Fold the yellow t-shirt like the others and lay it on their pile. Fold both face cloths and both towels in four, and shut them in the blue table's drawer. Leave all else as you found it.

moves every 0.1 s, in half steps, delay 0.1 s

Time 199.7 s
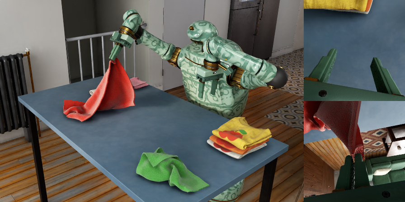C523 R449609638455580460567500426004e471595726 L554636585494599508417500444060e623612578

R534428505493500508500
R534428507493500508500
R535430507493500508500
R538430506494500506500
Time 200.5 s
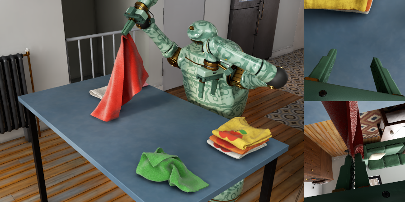C523 R465577640447570452567500426004e485579726 L554636585494599508417500444060e623612578

R540432507494500506500e531480489
R540434507494500506500e531482483
R532446506496500505500
R523460505496500505500
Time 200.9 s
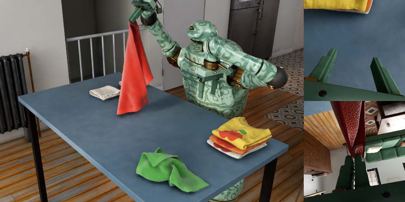C523 R473564642444566449567500426004e492574724 L554636585494599508417500444060e623612578

R512478502
hold
hold
R501500503
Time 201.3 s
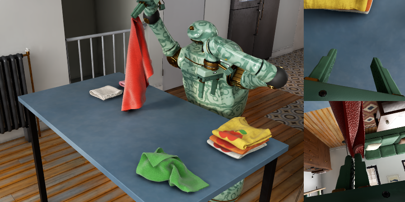C523 R474561642443564449567500426004e494573724 L554636585494599508417500444060e623612578

hold
hold
hold
hold
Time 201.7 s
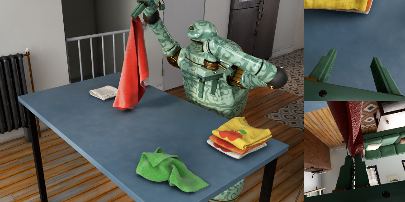C523 R474561642443564449567500426004e494573724 L554636585494599508417500444060e623612578

hold
hold
hold
hold
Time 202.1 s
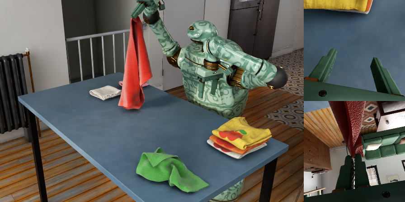C523 R474561642443564449567500426004e494573724 L554636585494599508417500444060e623612578

hold
hold
hold
hold
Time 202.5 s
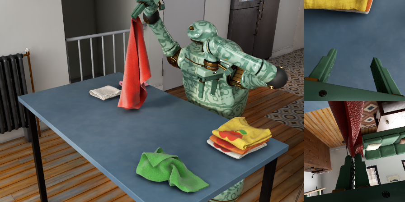C523 R474561642443564449567500426004e494573724 L554636585494599508417500444060e623612578

hold
hold
hold
hold
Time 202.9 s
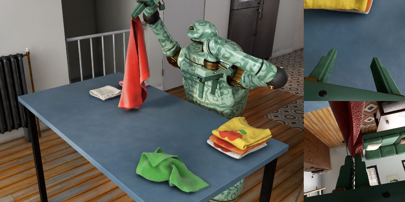C523 R474561642443564449567500426004e494573724 L554636585494599508417500444060e623612578

hold
hold
hold
hold
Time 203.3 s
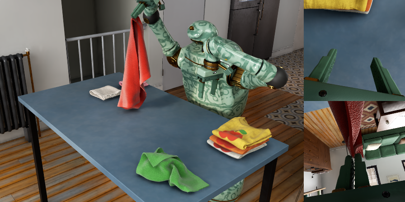C523 R474561642443564449567500426004e494573724 L554636585494599508417500444060e623612578

hold
hold
hold
hold
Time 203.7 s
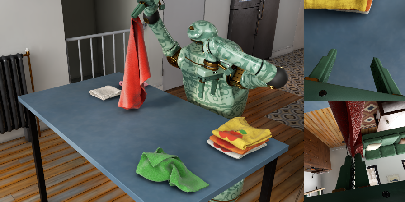C523 R474561642443564449567500426004e494573724 L554636585494599508417500444060e623612578

hold
hold
hold
hold
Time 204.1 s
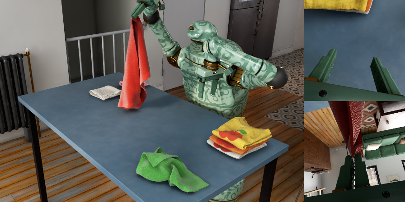C523 R474561642443564449567500426004e494573724 L554636585494599508417500444060e623612578

hold
hold
hold
hold
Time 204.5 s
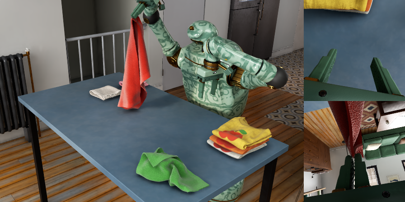C523 R474561642443564449567500426004e494573724 L554636585494599508417500444060e623612578

hold
hold
hold
hold
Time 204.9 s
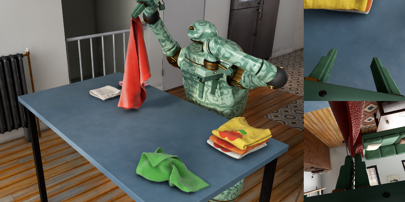C523 R474561642443564449567500426004e494573724 L554636585494599508417500444060e623612578

hold
hold
hold
hold
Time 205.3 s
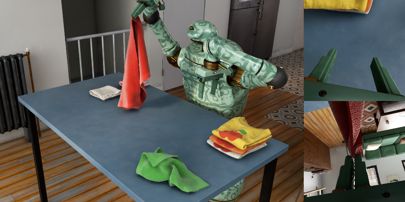C523 R474561642443564449567500426004e494573724 L554636585494599508417500444060e623612578

hold
hold
hold
R502498501496504499500 L499496504497506501500
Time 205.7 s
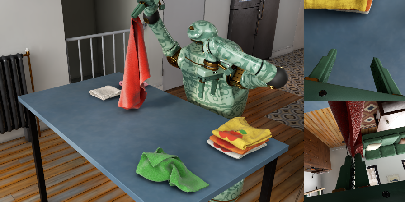C523 R474561642443564449567500426004e494573724 L554636585494599508417500444060e623612578

R501498498495508496500 L496494507493512502500
R501498498492512493500 L491490508486520504500
R501498498488514492500 L489486509481524507500
R501498498486516491500 L488486511481526507500
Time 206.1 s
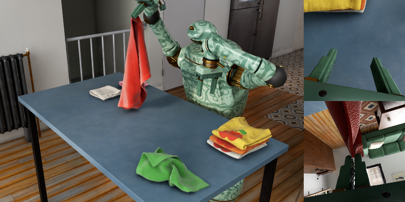C523 R474561641442564449561492421004e495573723 L553635587492600500411493456060e622610578

R501498498486516491500 L488486511481526507500
R501498496486516491500 L488486511481528507500
R501498496486518491500 L488486511481528507500
R501498498486518491500 L488486511481526507500
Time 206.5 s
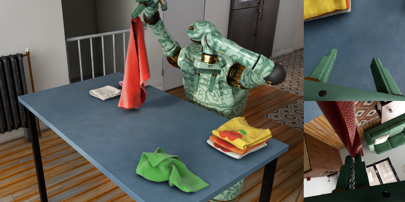C523 R474561640440563450550480415003e495573722 L550632589486598489404484477060e621608579

R501500498486516491500 L487484513481526507500
R501500498486516491500 L487484513479526506500
R501498498486516491500 L487486513479526506500
R501498496486516491500 L486486512481528507500
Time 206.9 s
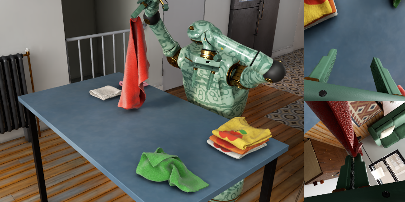C523 R474561639438562451537468413003e495574721 L547629591478595477403477499060e621606580

R501498496486516491500 L486484512481528507500
R501498496486516491500 L487484513481526507500
R501498498486516491500 L487484513481526507500
R501498498486516491500 L487484513481526507500
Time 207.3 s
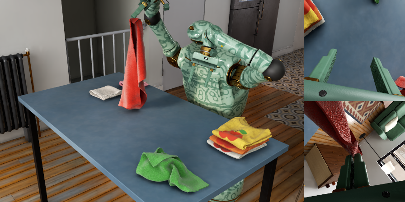C523 R474561638437561452526458413003e496574719 L544626593470591471405475519060e620605581

R501498498486518491500 L486484512481528507500
R501498498486518491500 L485484514481528507500
R503498497486516491500 L487484513481526507500
R501498496486516491500 L487484515481526507500
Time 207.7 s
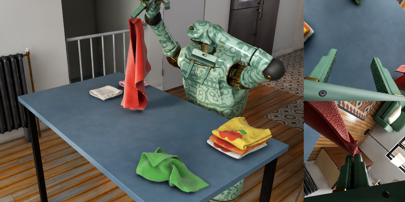C523 R474561637435561454510447416003e497574717 L540623596458584465414475544060e621604581

R501498498486516491500 L485484514481526507500
R501500498486516491500 L485484514481528507500
R503500499486516491500 L487484515481528507500
R503498499487516489500 L487484515481526507500
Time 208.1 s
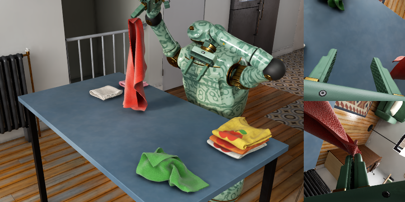C523 R474561637434560456496438421003e498574716 L537619599447576463426479564060e621604581

R501498496487516489500 L487484515481526507500
R501498496486516491500 L486484517481528507500
R501500496486516491500 L486484517481528507500e510502501
R501498498486518491500 L486484517481526507500
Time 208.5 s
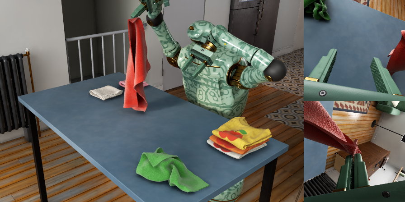C523 R474561636433561457484432428003e499574714 L534617602437569464439485578060e622605581

R500498500486518491500 L488482517481526507500
R501498498486516491500 L488484517481528507500
R501500496486516491500 L488484517483526507500
R503500499489512494500 L489486513486520506500
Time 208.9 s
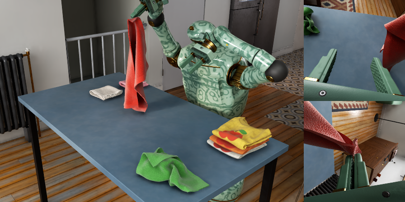C523 R473562635432561460469426440003e501575711 L531613605426560469459496591060e624607580

R502498501493510496500 L493490510490516505500
L496494507495510503500
R502498501498502499500
hold
